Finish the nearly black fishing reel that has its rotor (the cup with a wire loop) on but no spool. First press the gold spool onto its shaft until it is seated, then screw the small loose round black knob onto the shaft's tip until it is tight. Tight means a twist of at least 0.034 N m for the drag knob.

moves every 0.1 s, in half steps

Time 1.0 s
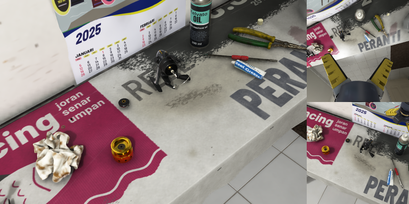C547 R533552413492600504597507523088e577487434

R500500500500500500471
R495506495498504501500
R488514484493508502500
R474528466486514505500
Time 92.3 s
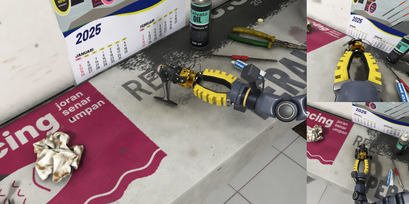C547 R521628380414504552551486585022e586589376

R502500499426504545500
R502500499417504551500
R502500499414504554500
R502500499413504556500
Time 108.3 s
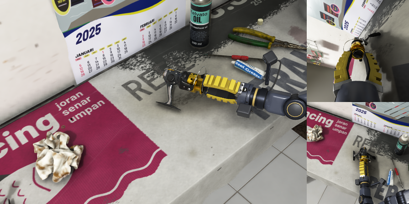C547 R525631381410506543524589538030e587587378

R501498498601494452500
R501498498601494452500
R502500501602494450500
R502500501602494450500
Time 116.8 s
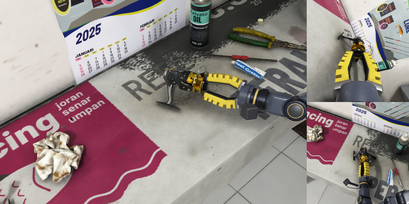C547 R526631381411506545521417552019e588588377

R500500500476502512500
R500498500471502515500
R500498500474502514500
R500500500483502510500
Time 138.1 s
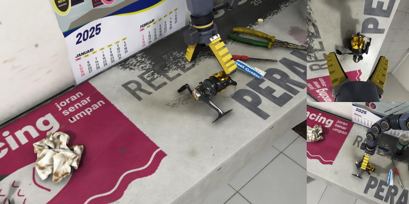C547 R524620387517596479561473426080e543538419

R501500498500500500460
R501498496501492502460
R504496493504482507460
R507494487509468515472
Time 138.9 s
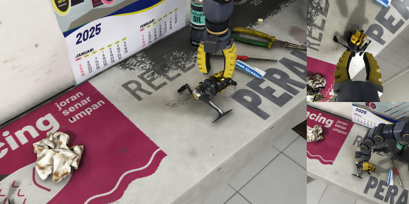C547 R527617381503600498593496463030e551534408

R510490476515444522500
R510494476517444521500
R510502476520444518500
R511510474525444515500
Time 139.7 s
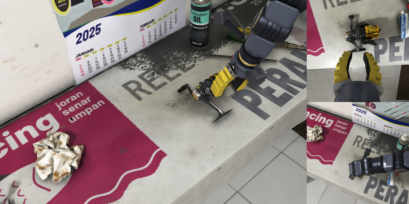C547 R532621369472593523587515548029e567541389

R506526483521462506500
R500528494515476504500
R491530502508488502500
R490526506
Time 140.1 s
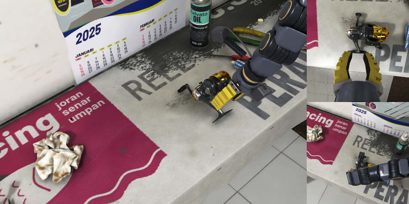C547 R531627369466590527578511562029e569549385

R493516504
R498508501
hold
hold
hold
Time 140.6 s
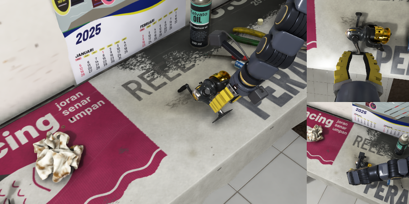C547 R531628369466590526578511562029e568551386

R497508503
R492520506
R489530510
R489532510
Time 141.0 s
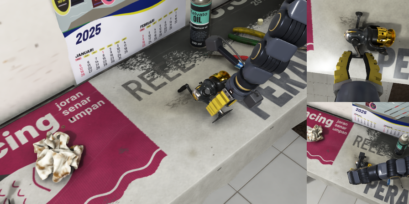C547 R529633370466590526578511562029e567554386

R490528508
R492520506
R495512505
R498506501
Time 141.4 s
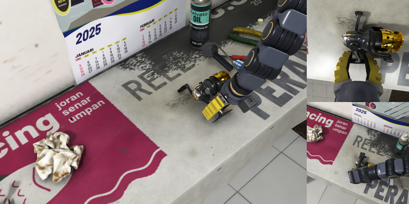C547 R528637371466590527578511562029e565558387

R498504499
hold
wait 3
R502500499
hold
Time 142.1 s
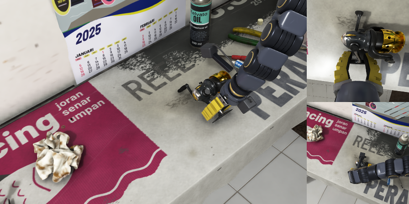C547 R527637371466590526578511562029e565558387

hold
hold
R500500500500498500480
hold
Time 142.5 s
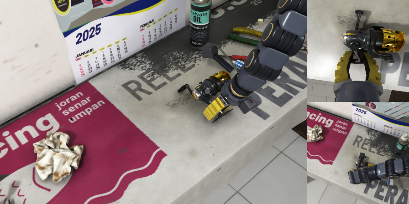C547 R528637371466590526577511562015e565558387

hold
hold
R500500500499500502497
hold
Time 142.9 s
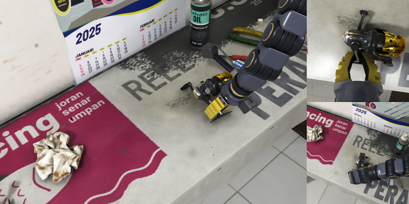C547 R528637371465590526577512563012e565558387

hold
R501500498500502500494
hold
hold
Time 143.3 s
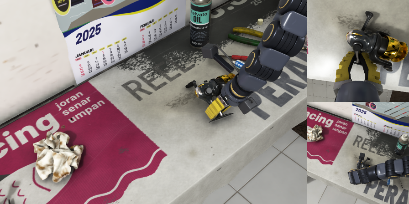C547 R528637371465590526578512562008e565559386

hold
R500500500500500500519
hold
hold
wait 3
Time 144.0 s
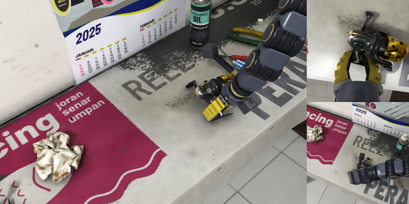C547 R528637371465590526578512562027e565559386

hold
hold
hold
hold
R501500498507508498500
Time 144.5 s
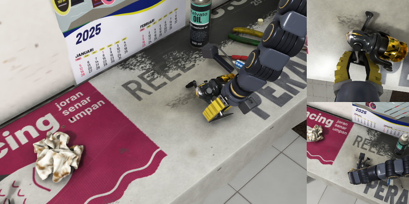C547 R528637371466590527578511561027e565559386

R502502499514518495500
R503502497516522494500
R501500496514520493500
R502502499509512496500
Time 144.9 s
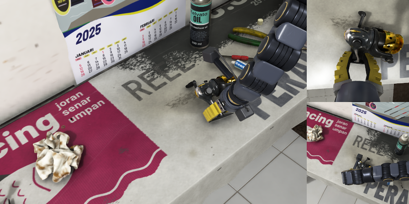C547 R528638370475588541587502550027e563567384

hold
hold
hold
R500500500500500500480
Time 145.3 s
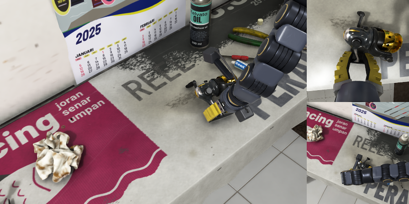C547 R528638370475587542587501549026e563569384

hold
hold
hold
hold
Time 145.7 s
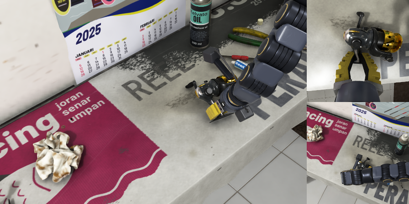C547 R528638370475587542587501549010e563569384

R500502500500500500497
hold
hold
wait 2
R499500502
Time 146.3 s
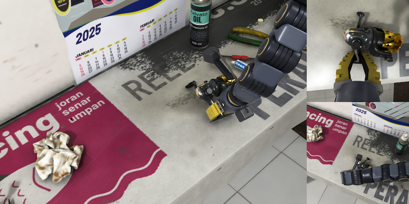C547 R528638370475587542587501550010e563569384

R499496502495498495500
R501490504492496490500
R502484507489496487500
R504480507486496484500
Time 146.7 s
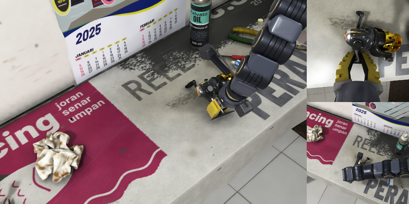C547 R529636371480591537586498552010e561563386

R504480507486494484500
R504482509487494486500
R506484510488496489500
R508488510490498489500
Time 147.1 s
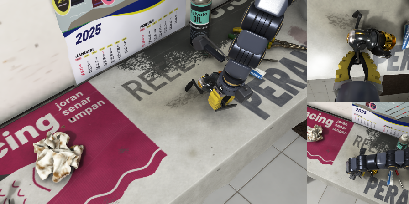C547 R530632373488596527583495555008e558554390

R506492508493498494500
R504494507495498497500
R505498505
R501500502
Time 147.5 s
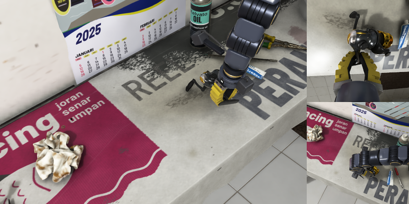C547 R531631375491597523582494556007e558550392

hold
hold
R496496499496504501500
R492494498491510502500
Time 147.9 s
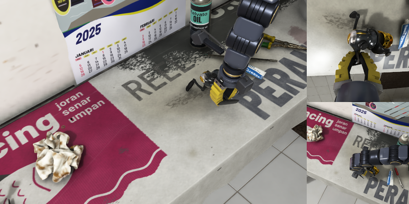C547 R530631375491597521584496555007e558550392

R490492497485516502500
R486490496481520503500
R485488496479520503500
R485490494478520505500
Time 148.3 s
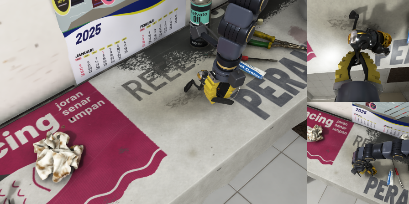C547 R527628374491599508591505542007e556546396

R488492499482520506500
R486490496482520506500
R485488494482520508500
R487490495482520508500
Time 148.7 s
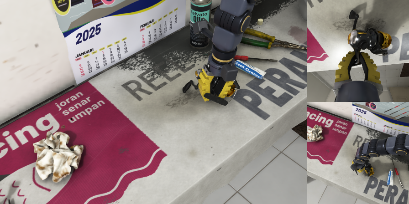C547 R524626373487599495595514527007e555542399

R487492495483520508500
R487492495485518511500
R487492495485518511500
R486492496485518509500
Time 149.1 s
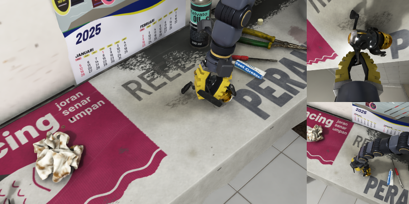C547 R522625372479597486597523511006e555540401

R485490496483520508500
R486490496484518506500
R486492496484518506500
R488494499484518506500
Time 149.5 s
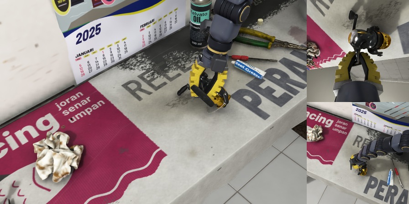C547 R518623371471593478596528494006e556539403

R487494501483518508500
R489494501485516509500
R490496499488512507500
R494498500493510504500
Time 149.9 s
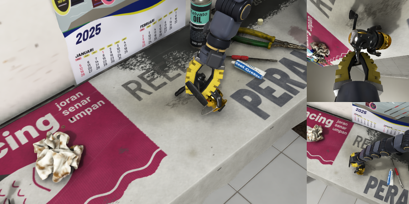C547 R516622371464589472593532480006e556538405

hold
R500498500499502502500
hold
hold
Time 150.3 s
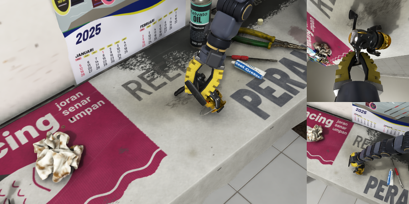C547 R516622371462588472592533478006e557539404

R500500500498500501500
R500498500495502503500
R499498502495504505500
R496496501492504506500
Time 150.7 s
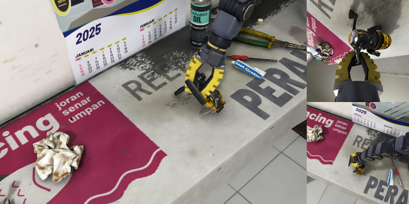C547 R516621371459586469591534476006e558539404

R496496499492504508500
R496496499492504508500
R496496501490504508500
R496496501492504508500
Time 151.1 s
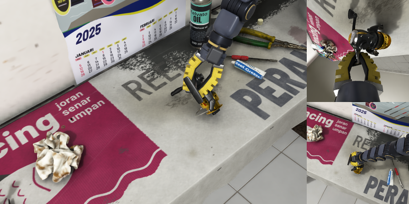C547 R515621371453581465588538470006e559539405

R496498501492504508500
R494496500492504508500
R496496501492502508500
R496496499490502508500
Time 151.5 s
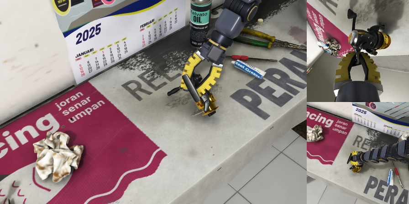C547 R514620371447575461585541466006e561540405

R498498501490502508500
R498498501490502508500
R496496501490500508500e506510502
R493496502489500510500e503512503
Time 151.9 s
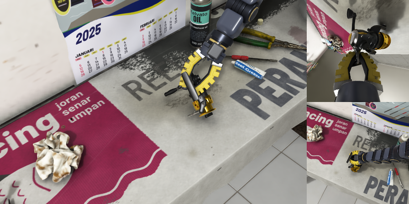C547 R513619372443569455582543462006e562542405

R489498501487502509500
R488500499488502507500
R479498494486502505500
R471498491488504505500
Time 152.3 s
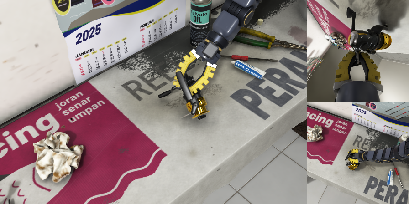C547 R509619371439562450579543456006e560544407

R465498485489504503500
R463498482491504502500
R475500492
hold
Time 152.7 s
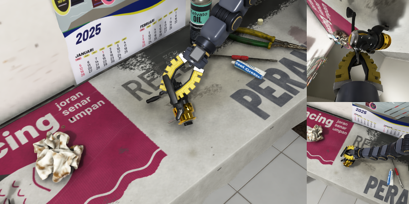C547 R503619369437558449577542452005e555547407

hold
hold
R499498504494500498500
R498498508486500496500
R495498511480502497500
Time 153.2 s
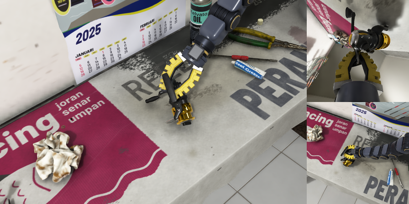C547 R503618369438556446578538450005e554548409

R496498515476502496500
R497500518477502494494
R495500517479504494500
R494496515480504497500
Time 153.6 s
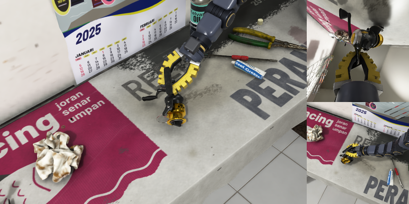C547 R502618373438549438578526443003e550550414

R497496512482504497500
R498496506484504498500
R499500502486506496500
R500502500488506497500
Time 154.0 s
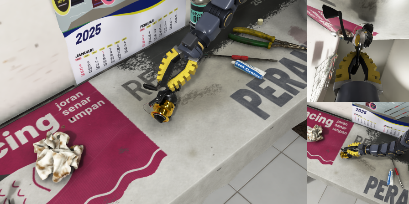C547 R501618375437542435576517438000e548552417

R501502498488504499500
R501502498488504499500
R502502499488506497500
R502502499488506497500
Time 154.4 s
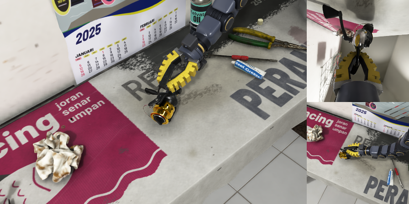C547 R502618374435537434574510434000e548554417

R501500498488504497500
R500500500488504497500
R500500500489504495500
R498502499489504495500
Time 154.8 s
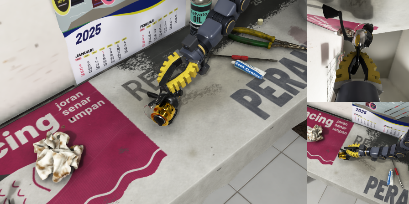C547 R502619374434533433572502431000e548556417

R498500499489504495500
R498500501489504493500
R498500499489504493500
R498498499491502496500
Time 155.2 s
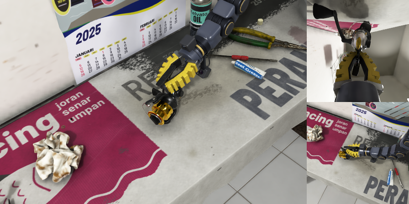C547 R501619374433531432570493429000e547558418

R500498500493502496500
hold
hold
hold
